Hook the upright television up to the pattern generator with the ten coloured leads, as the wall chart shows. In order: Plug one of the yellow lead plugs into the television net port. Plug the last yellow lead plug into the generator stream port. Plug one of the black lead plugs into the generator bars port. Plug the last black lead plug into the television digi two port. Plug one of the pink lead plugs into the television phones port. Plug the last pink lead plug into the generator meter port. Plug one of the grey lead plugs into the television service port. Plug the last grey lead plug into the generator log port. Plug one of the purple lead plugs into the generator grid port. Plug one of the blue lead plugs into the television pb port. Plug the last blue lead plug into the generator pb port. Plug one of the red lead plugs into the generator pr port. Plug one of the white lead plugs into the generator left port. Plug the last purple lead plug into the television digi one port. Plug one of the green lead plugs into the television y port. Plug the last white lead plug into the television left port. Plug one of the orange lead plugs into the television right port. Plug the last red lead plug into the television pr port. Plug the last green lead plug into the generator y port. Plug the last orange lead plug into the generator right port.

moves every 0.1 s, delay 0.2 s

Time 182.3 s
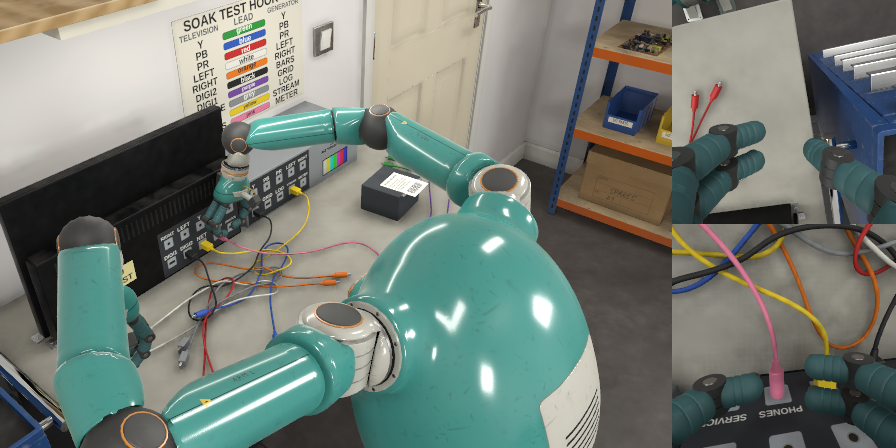C535 R438715553482598493441484421026t500478629i512521631m488521631e523653563 L418681419494599508420500440026t500522646i512479647m488479647e451633346

R512476489
R510482492e508486503
R506490496
hold
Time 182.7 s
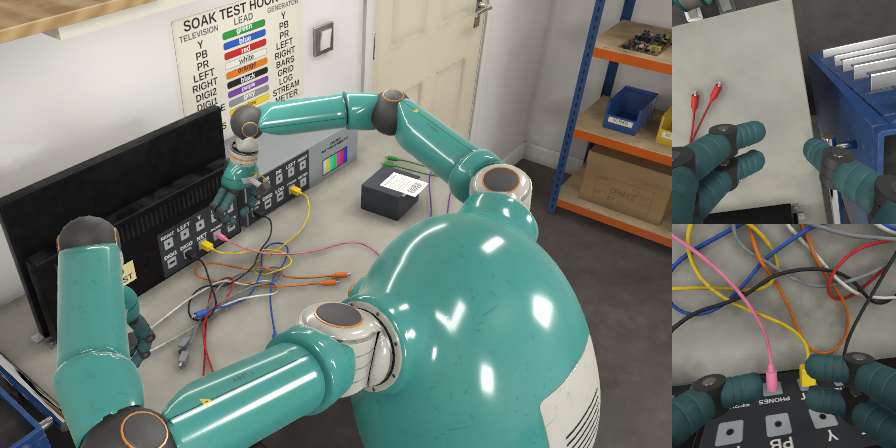C535 R443705549482598493441484421026t500478629i512521631m488521631e528646565 L418681419494599508420500440026t500522646i512479647m488479647e451633346

hold
hold
hold
B496495500
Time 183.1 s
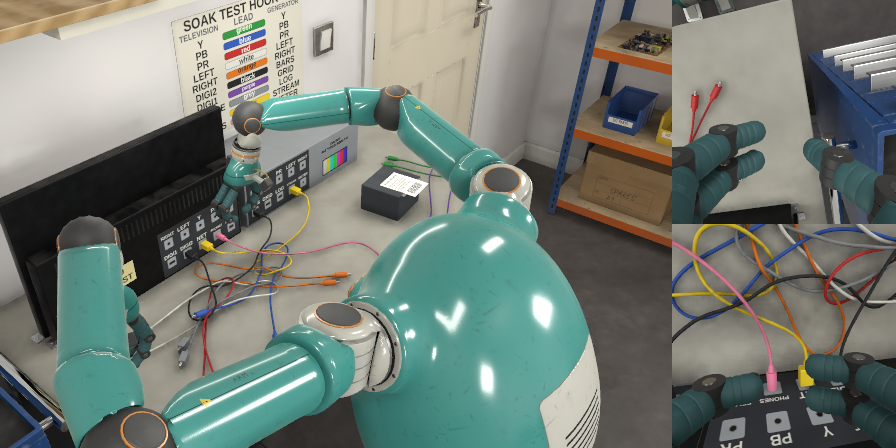C535 R444704548483598493441484421026t500478629i512521631m488521631e528645565 L418681419494599508420500440026t500522646i512479647m488479647e451633346

B489487500
B483479500
B481477500
B484480500
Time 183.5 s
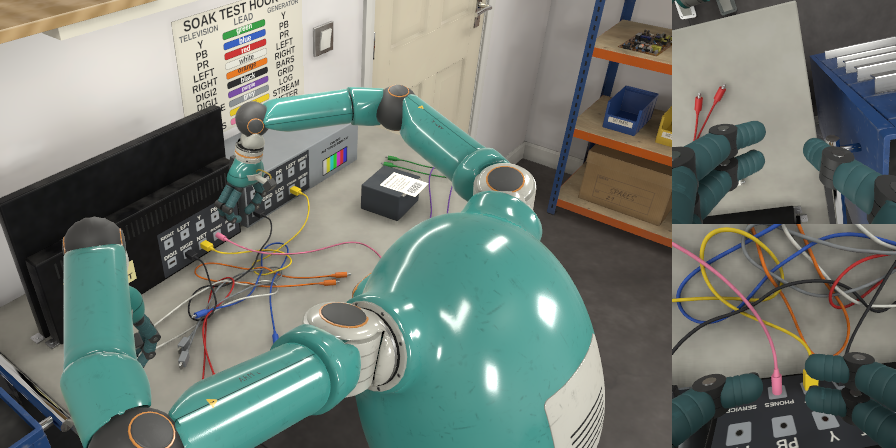C535 R449704549483598493441484421026t500478629i512521631m488521631e534645567 L424681420494599508420500440026t500522646i512479647m488479647e457633348

B491489500
hold
hold
hold
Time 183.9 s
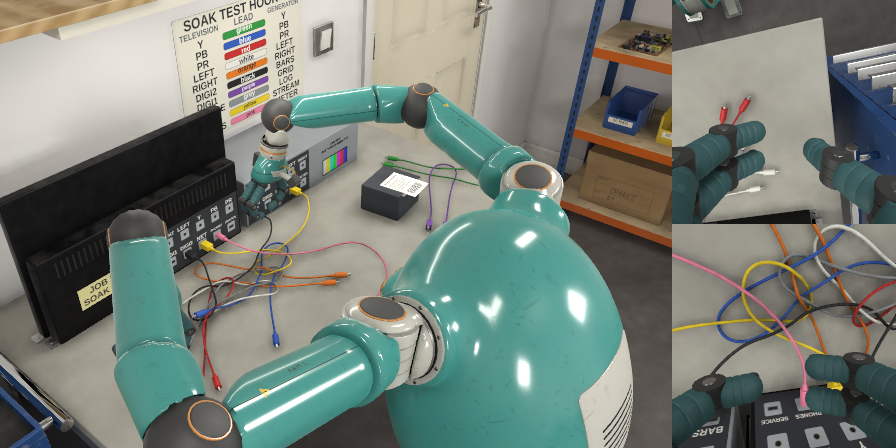C535 R457704551482598493441484421026t500478629i512521631m488521631e541645568 L432681422494599508420500440026t500522646i512479647m488479647e464633349

R501499500
hold
hold
hold
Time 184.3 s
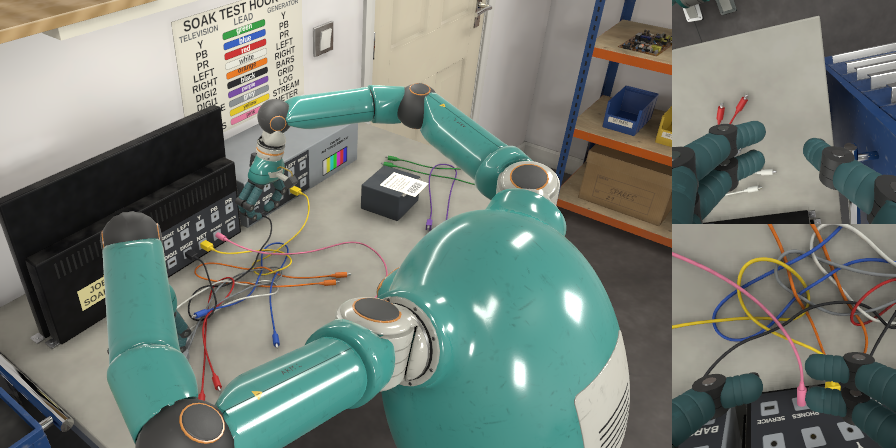C535 R457704551483598493441484421026t500478629i512521631m488521631e541645568 L431681421494599508420500440026t500522646i512479647m488479647e463633349

R509501491500494499500
R519501480501488499500
R527501472501481498500
R531501466502476497500
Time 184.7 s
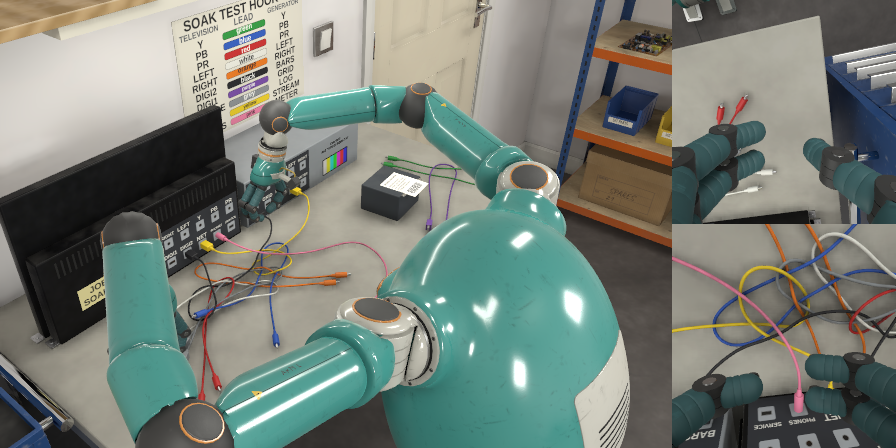C535 R461704547484598492448485416026t500478629i512521631m488521631e543645569 L431681421494599508420500440026t500522646i512479647m488479647e463633349

R537502460502471497500e511494505
R541503457503468497500e510493504
R544503455503467497500e506495502
R544502454504466497500e500497499
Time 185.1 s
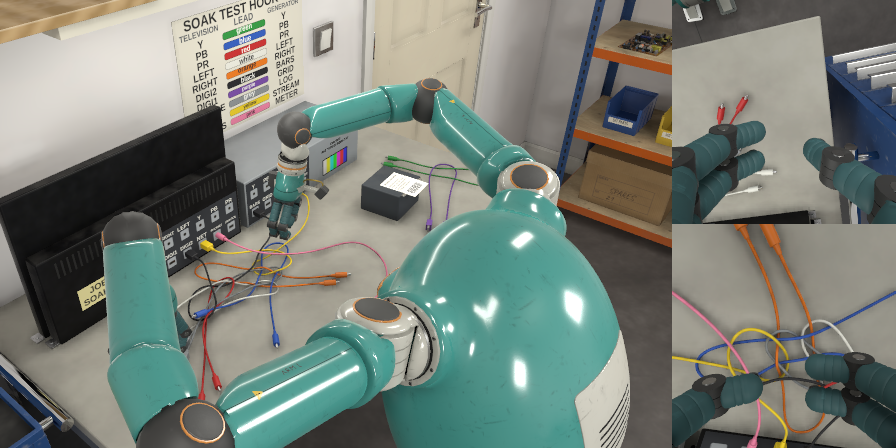C535 R476705531491599491485490402026t500478629i512521631m488521631e548643572 L431681421494599508420500440026t500522646i512479647m488479647e463633349

R544502453504466497500e496496497
R543504454504466498500e491496494
R539512458504468499500e487501493
R534520464503471499500e483508492
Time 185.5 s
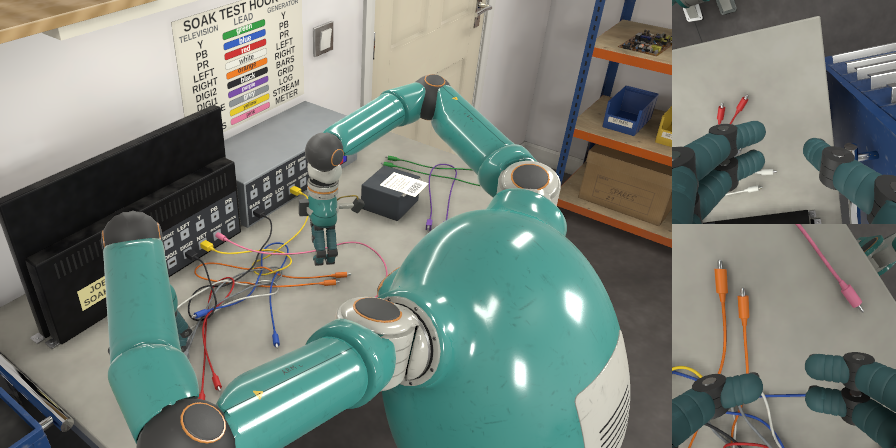C535 R496706512498600495535496406026t500478629i512521631m488521631e547641571 L431681421494599508420500440026t500522646i512479647m488479647e463633349

R524529475503475499500e482514492
R514535485503478499500
R506533493502486500500
R502527498500493500500
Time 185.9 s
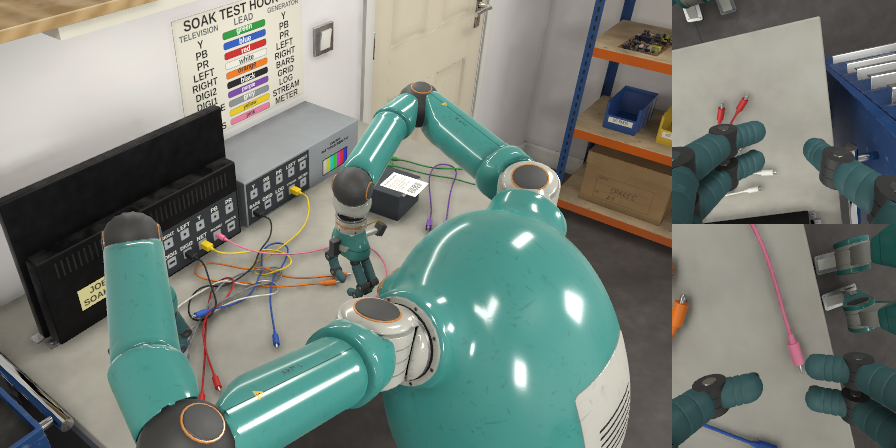C535 R506716501500600499565499424026t500478629i512521631m488521631e541645568 L431681421494599508420500440026t500522646i512479647m488479647e463633349

R500515500
hold
hold
R500500500
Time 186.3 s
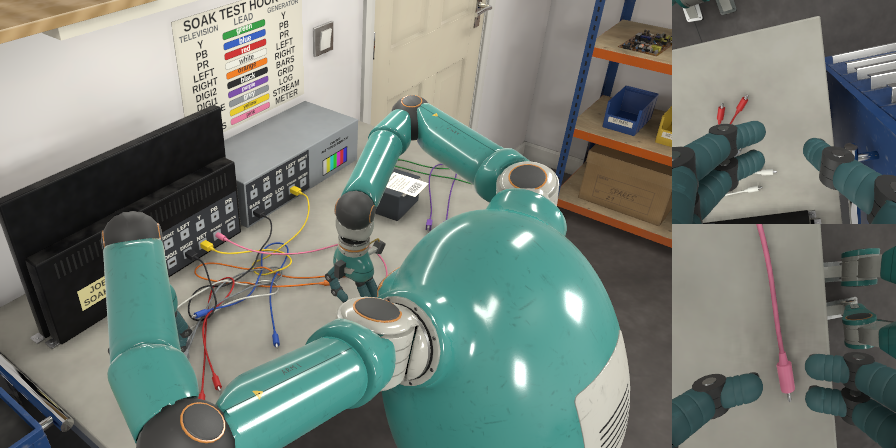C535 R507725500500600500572500431026t500478629i512521631m488521631e538652567 L431681421494599508420500440026t500522646i512479647m488479647e463633349

hold
R499503499499498499500t500503500i500499500m500499500
R497507498497496496500t500505499i500497499m500497499
R495511496495494494500t500502499i500499499m500499499
R495512495494494493500t500503499i500497499m500497499
